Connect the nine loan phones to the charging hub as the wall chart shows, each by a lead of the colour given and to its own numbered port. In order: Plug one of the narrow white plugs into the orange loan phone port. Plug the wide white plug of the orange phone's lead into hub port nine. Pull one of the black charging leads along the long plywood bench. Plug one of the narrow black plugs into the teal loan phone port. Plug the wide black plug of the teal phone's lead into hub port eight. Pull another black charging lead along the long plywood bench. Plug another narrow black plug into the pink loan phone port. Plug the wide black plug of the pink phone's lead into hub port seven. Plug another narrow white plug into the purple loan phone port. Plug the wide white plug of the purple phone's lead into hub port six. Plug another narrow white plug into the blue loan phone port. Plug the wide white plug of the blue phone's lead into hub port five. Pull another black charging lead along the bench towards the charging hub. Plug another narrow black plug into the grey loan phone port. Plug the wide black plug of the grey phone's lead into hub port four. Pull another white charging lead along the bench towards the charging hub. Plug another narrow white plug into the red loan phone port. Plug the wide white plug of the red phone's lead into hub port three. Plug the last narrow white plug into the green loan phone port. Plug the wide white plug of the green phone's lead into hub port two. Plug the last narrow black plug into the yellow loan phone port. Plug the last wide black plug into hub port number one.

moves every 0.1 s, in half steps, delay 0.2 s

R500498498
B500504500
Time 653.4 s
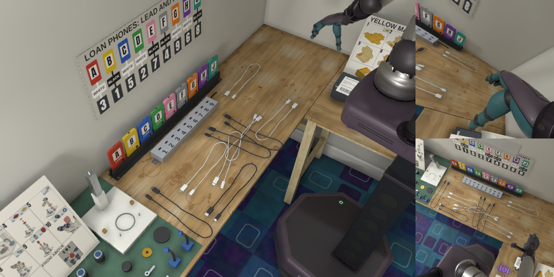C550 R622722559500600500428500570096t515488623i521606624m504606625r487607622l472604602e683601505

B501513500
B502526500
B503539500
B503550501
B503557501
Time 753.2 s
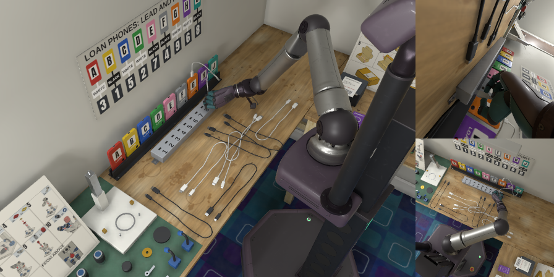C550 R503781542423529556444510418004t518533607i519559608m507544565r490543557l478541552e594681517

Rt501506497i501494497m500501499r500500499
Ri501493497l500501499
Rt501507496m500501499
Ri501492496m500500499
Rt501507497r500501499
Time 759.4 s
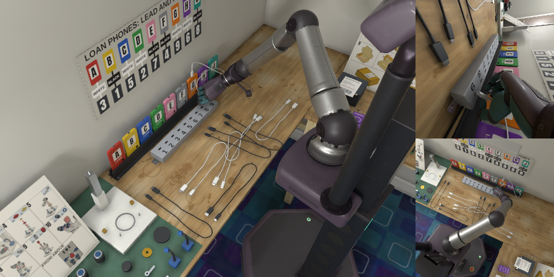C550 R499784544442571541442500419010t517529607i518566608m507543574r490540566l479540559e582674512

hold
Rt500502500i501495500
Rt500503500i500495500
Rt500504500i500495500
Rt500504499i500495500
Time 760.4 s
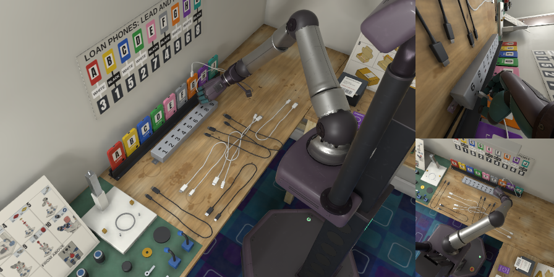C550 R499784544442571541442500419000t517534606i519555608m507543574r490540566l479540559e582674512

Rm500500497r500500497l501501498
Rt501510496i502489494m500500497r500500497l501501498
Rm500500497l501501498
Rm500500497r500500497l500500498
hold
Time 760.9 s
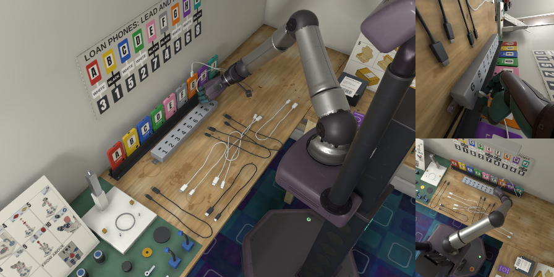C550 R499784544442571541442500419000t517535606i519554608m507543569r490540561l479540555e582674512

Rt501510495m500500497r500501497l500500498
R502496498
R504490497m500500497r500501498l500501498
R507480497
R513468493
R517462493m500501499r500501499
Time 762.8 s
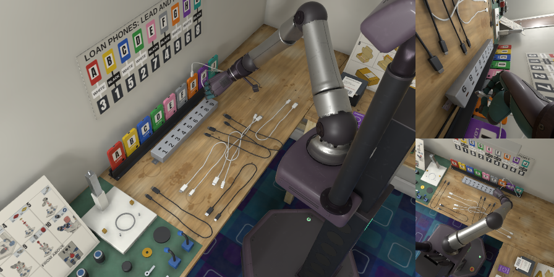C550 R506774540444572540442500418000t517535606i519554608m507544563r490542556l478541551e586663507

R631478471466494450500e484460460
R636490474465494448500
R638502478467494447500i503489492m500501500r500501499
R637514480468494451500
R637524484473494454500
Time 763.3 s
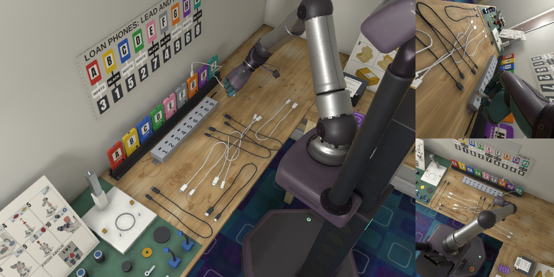C550 R531768534466591522445500416000t517535606i519554608m507544563r490542556l478541551e584651497

R634534487476494460500
R628542488482496469500
R616544490486496478500e493534526
R600544493491498487500
R582540494
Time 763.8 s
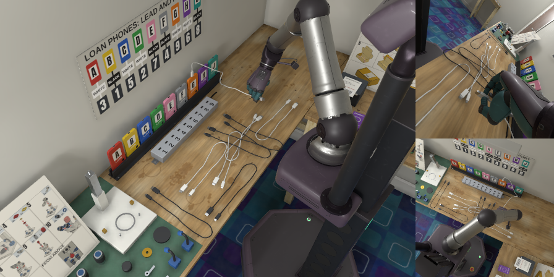C550 R559773530494600503448500414000t517535606i519554608m507545563r490543556l478541551e582654499

R555528498
hold
R510504498
hold
hold
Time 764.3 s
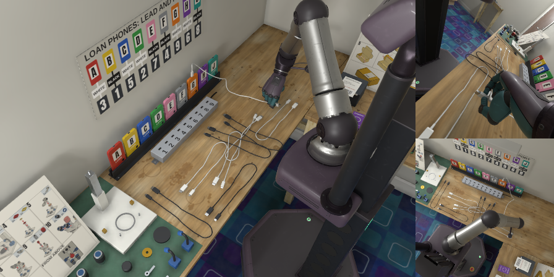C550 R575781529499600500449499414000t517535606i519554608m507545563r490543556l478541551e583659503

hold
hold
hold
hold
hold
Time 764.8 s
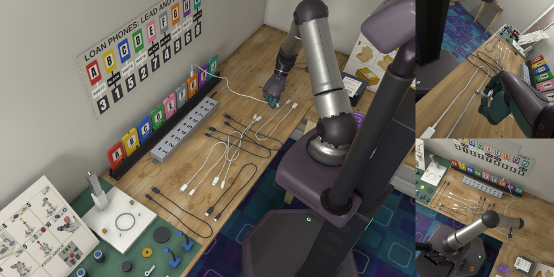C550 R575781529500600500449500414000t517535606i519554608m507545563r490543556l478541551e583659503

hold
hold
hold
hold
R489510514
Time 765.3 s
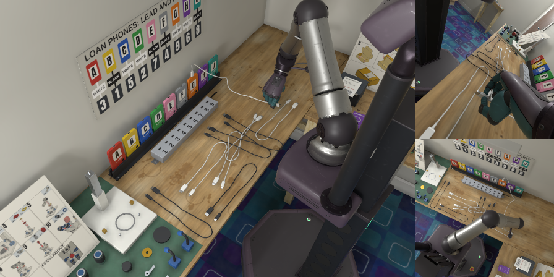C550 R575781529500600500449500414000t517535606i519554608m507545563r490543556l478541551e583659503

R477522531
R464536548t502509496i503488491
R462546554e461566532
R463552550e461570530
R469554543
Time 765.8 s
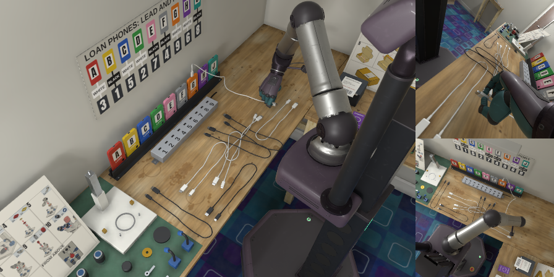C550 R571785534500600499449499414000t518535606i519554608m507545563r490543556l478541551e582663505

R477548529
R486538521
R492528512
R499520504
R500512502
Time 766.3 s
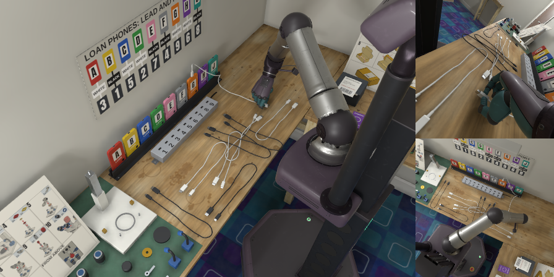C550 R566794542500600499449499414000t518535606i519554608m507545563r490543556l478541551e576676511

R502506500502500500500
hold
hold
hold
hold
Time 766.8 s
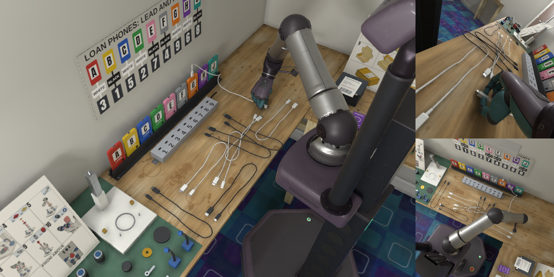C550 R566796542500600500449500414000t519534606i519553607m507545563r490543556l478541551e576677511

Rt500505498i501494497
Rt499500500i500499500
Rt500498500i500502500
Rt500495501i499504500
R502502498t499489500i498513500m500499503r500499502l500499501
Ri498514500m500498507r500497503l500499504
Rt499496500i499509500m500498507r500498506l500499503
Rt499501500m499500506r500499504l501499505
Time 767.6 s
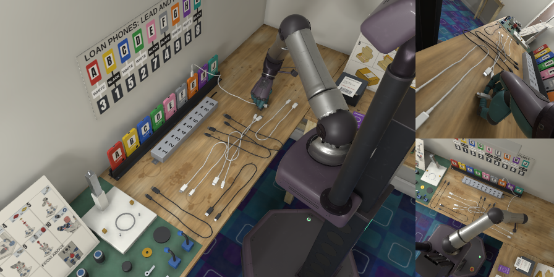C550 R566797542500600500449500414008t518529607i518559607m507545564r490543556l478541551e576678512

Rm499500505l501499504
Rr500500502l501499504
Rm500500502r500500502l500500502
Rr500500502l500500502
Rr500500502
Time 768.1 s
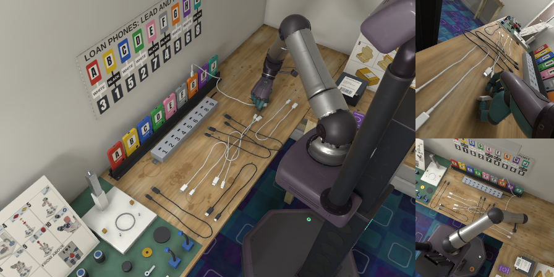C550 R566797542500600500449500414015t517526606i517568607m506543573r490540562l479539558e576678512

Rr500500502
Rm500500501r500500502
R502498500
R505498503
R508494509m500501501
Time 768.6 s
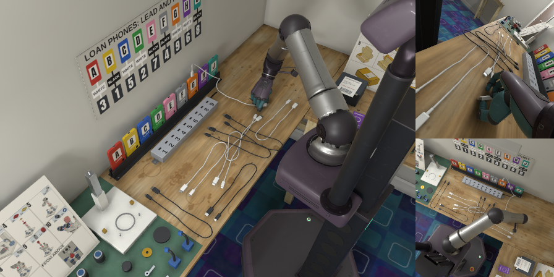C550 R566797542500600500449500414014t517526606i517568607m506543574r490540565l478539560e576678512

R509486513
R509474513
R506462509
R505456503m500500499
R502466500
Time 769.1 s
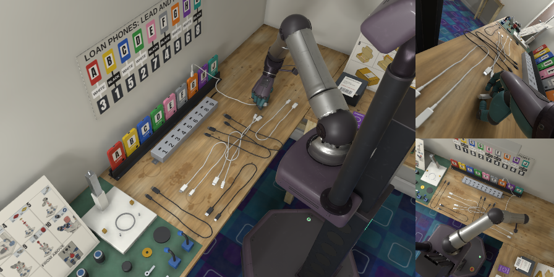C550 R567795544500600500449500414015t517526606i517568607m506544575r490540566l478539560e576678512

hold
hold
hold
hold
hold
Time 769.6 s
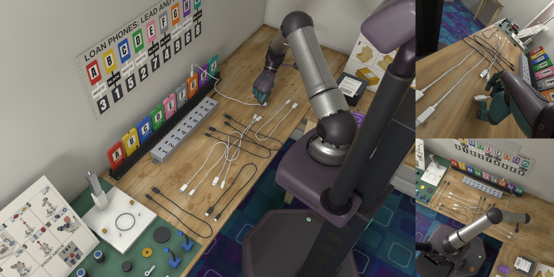C550 R567789545500600500449500414015t517526606i517568607m506544574r490540566l478539560e576674510

hold
hold
hold
hold
hold
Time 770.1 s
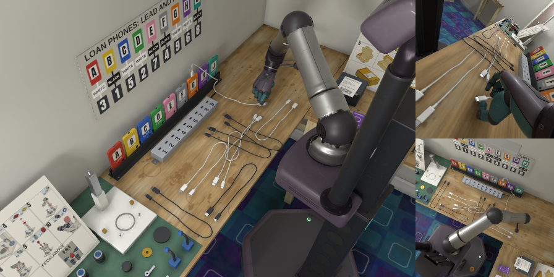C550 R567789545500600500449500414015t517526606i517568607m506544574r490540566l478539560e576674510

hold
hold
hold
hold
R493496497513482493500t500501500
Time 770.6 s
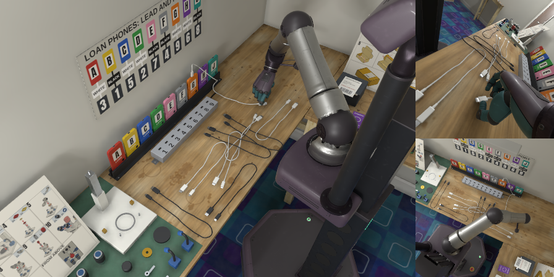C550 R567789545500600500449500414015t517526606i517568607m506544574r490540566l478539560e576674510

R485494497526464487500e434476462
R477492494533446481500e395476441
R472492493530438478500e370492427
R470492493519436470500e355522422
R469490496506442458500e348558419
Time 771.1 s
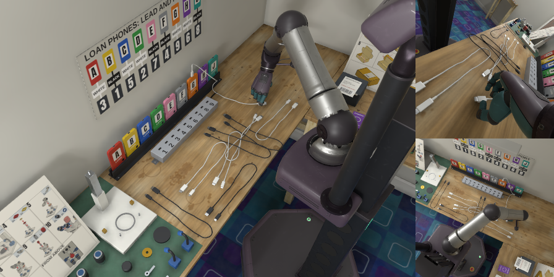C550 R566789545504599511463512408014t517526606i517568607m506544574r490540566l479539560e568671506

R467490496492460447500e361596431
R467490498480478439500e387630454
R469492498469492435500e428650485
R473494497464498438500e468650514
R481498496471502455500
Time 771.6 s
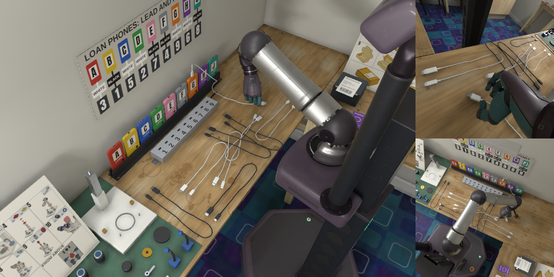C550 R560787544527595518502518402014t517527606i517568607m506544574r490540566l479539560e541683492

hold
hold
hold
hold
hold
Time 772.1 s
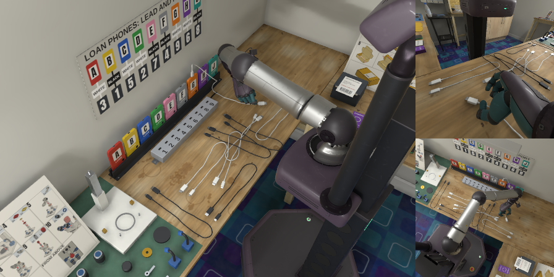C550 R557786544553585503505500400014t517527606i517568607m506544574r490540566l479539560e537702493

R522516506
R539532511500498500500
R543542512
R534540508
R519534502
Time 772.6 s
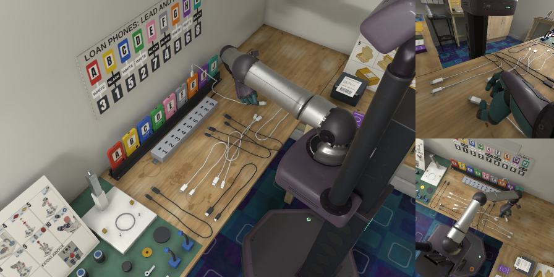C550 R561789545553585503506500400014t517527606i517568607m506544574r490540566l479539560e538704495

R510530500
R504526499
R502518500
R502512498
hold
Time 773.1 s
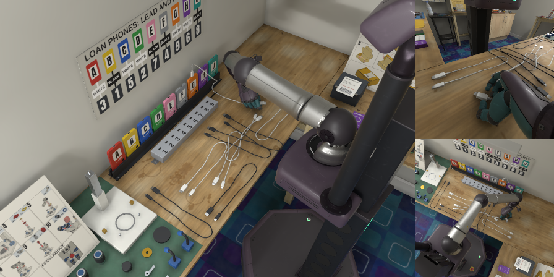C550 R564796545553585503506500400014t517527606i517568607m506544574r490540566l479539560e539709497

R502502498
Rt500499500
hold
Ri500499501
Rt500504501i500496501
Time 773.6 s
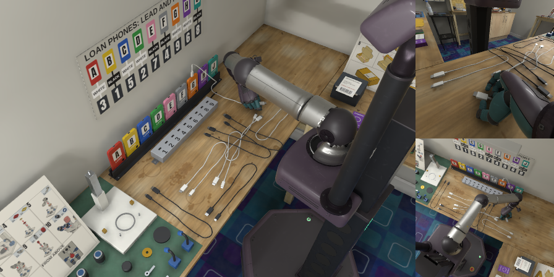C550 R564797545553585503506500400014t518526606i517568607m506544574r490540566l479539560e539710497

hold
Ri500495500
Rt500503500i501495500
Ri501495500
Rt499498500i500495500
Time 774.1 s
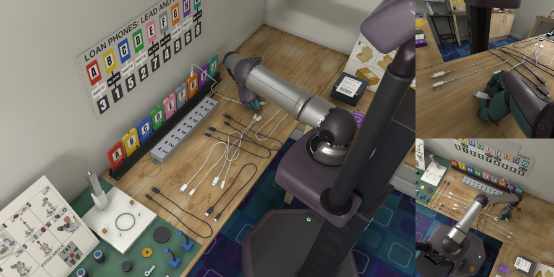C550 R564796545553585503506500400009t518530607i518564608m506544574r490540566l479539560e539710497

Ri500495500
Rt499500499i500499499
Rt500505498i501497498m500500498r500500498l500500498
Rt500509497i501494497m500500497r500500497l501500497
R502498500i501493497m500500497
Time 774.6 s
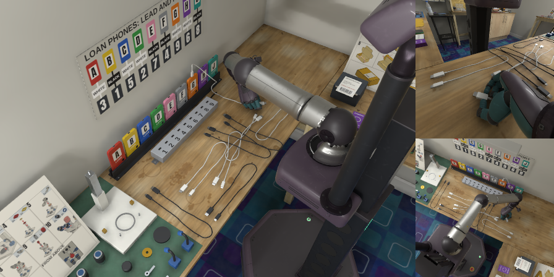C550 R564797545553585503506500400006t518529606i518559607m506544574r490540566l479539560e539710497

R502494500t500508497m500500497r500500497l501501497
R502486500i501492497m500500497r500500497
R502476498t500505498i501494498m500500497l500500498
R502466498t500503498i501496498m500500497r500500497l500500498
R502458498m500500497l500500498
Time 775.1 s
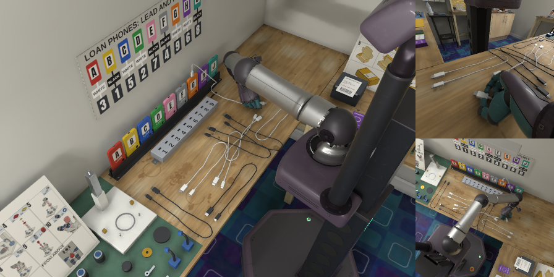C550 R564796545553585503506500400004t518532607i518559608m506544569r490540561l479540555e539709497

R502462500m500500497r500501498l500501498
R502474500
hold
hold
hold
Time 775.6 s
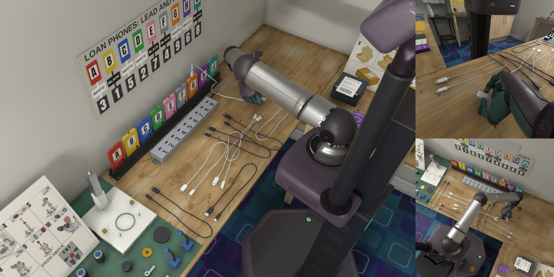C550 R564789545553585503506500400004t518533606i518559608m506544565r491541558l479541553e538705495

hold
R487474496499500516500
R472450493501500536500
R451436487503500558500
R436440484506498572500m500500501r499501499
R423452482507500580500t500504498i501494498m500501500
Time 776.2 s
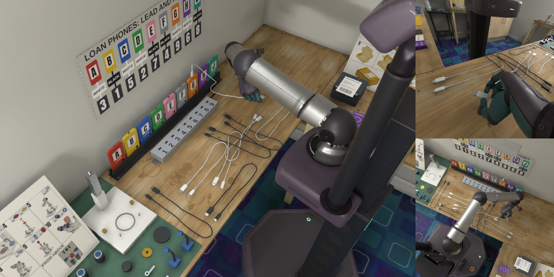C550 R561785545543590503506501400004t518533606i518559608m506544565r491541558l479541553e538700495

R417460483508504582500i501494497m500501499r499501499l500501499e546392495
R417466483510512582500t500505497i501493497r500501498e551404498
R415472484513520581500t500506497i501492496l500501499e553414498
R415476484517526578500t500507496m500500499l500500499e550424495
R413482484521532575500t501507496
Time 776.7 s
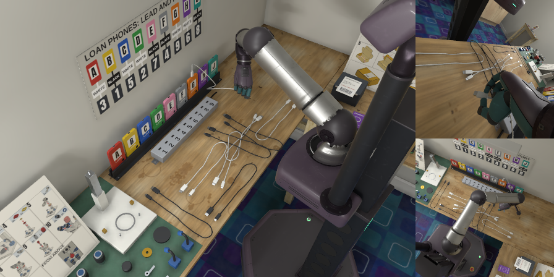C550 R543776542490599509500509400004t518533607i518559608m506545564r490543557l478542552e544676492

R412486486524534573500
R410490485528538572500
R408496487534538569500
R408504487537540564500
R411516493537534554500
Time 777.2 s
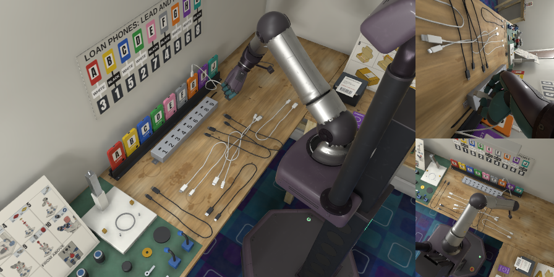C550 R522773540446578531471517406004t518533606i518559608m506545563r490543556l478542551e554663490

R418528497532528541500
R433536503523518526500
R452538505
R473528505
R488516502502502502500t499506497i501493497
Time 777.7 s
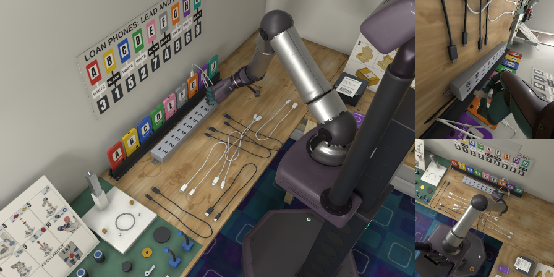C550 R505776540435549557447524419004t518533606i518559608m506545563r490543556l478542551e556662492

Rt499503498i501495498
Ri501496498
Rt500502498m500500501r500500501l501500501
hold
R502502500m500499502l501499501
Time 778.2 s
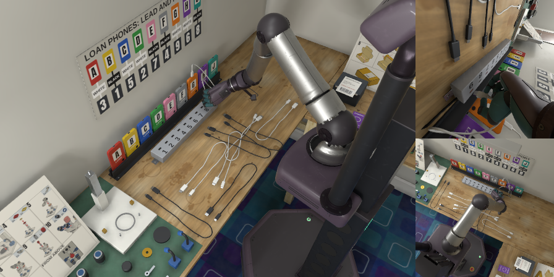C550 R502779541435548559445524420004t518533606i518559608m506545563r490543556l478542551e555666494

R502506502
R502508502
R502508502
R502506500
R502506498
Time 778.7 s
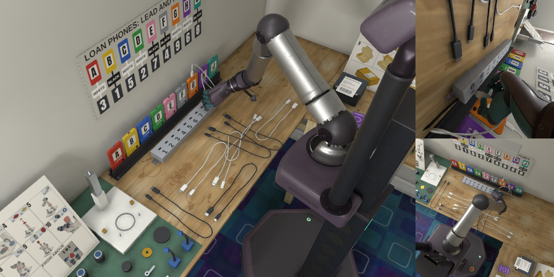C550 R502780541435548559445524420004t518533606i518559608m506544565r490543557l479541552e554667494

R502504498496500503500
R502500498491500506500
R504498501488500510500
R504498501484498513500
R505500503482498514500
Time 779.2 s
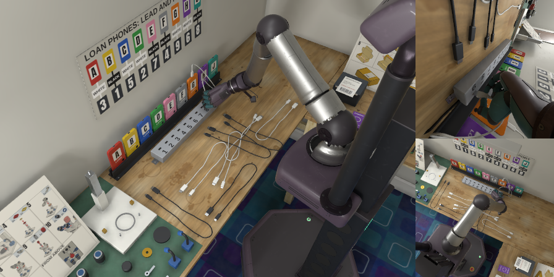C550 R502781541434548558445521419004t518533606i518559608m506544565r490543557l479541552e555668495

R505500505480498514500
R507502505482500512500
R505504505484500511500i501495498r500500501
R505504503487500509500t500503498i501494497m500501499r499500500
R505504503489500508500t500504498i501493497r500500499l500501499
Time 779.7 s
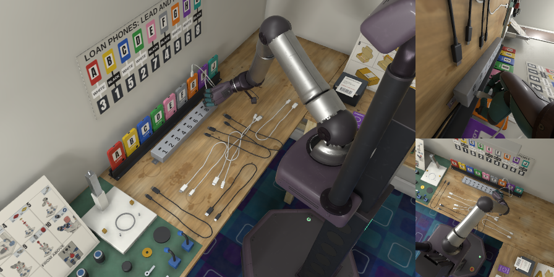C550 R503781542429549551444506417004t518533606i518560608m506544565r490543557l479541552e558672500

Rt501505498m500501498
Rt501506497i501492496r500501499
Rt501507497i502491496
hold
hold
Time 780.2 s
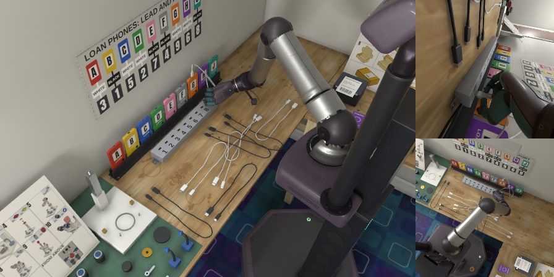C550 R503781542427549548444499417004t518533606i518559608m506545563r490543556l478542551e559675503

Rt501512494i502487493m500500501
R502504500t502519489i503481488
R502506500500504500500t503520488i503480487
R502508502500508500500t503521488i502479486m500500499
R500508500500512500500
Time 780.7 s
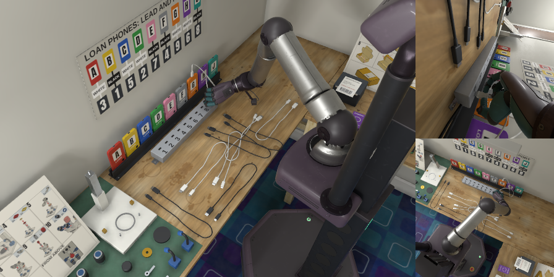C550 R503781542427549548444499417004t517533606i520559608m506545564r490543556l478542551e559675503

R502508500502516500500
R502510500
R504512499500504500500
R504512499500494498500
R506512499500486498500
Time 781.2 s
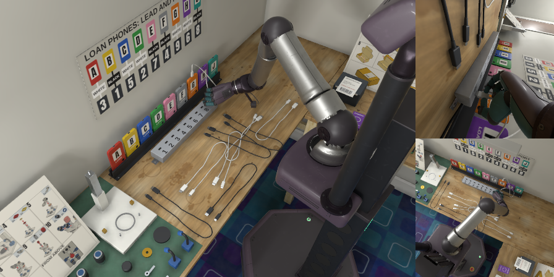C550 R503782543431548554438499422004t517533607i519559608m506545563r490543556l478542551e560674502

hold
hold
hold
R504508501
hold
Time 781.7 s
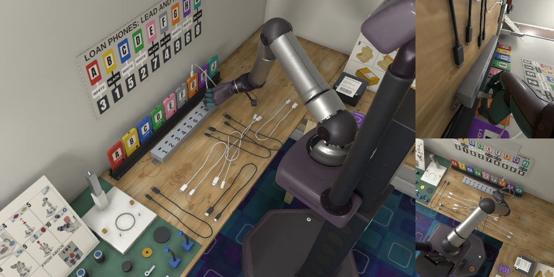C550 R503782542428548549443498418004t516533606i519559608m506545563r490543556l478542551e559675503

hold
R502502500500500500500t503511495i502488494
R499498496t499500500i500499500
R499496496t500498500i500502500
Rt500495501i500504500
R498488500t500493501i499507499m500499503r500499502l500499501
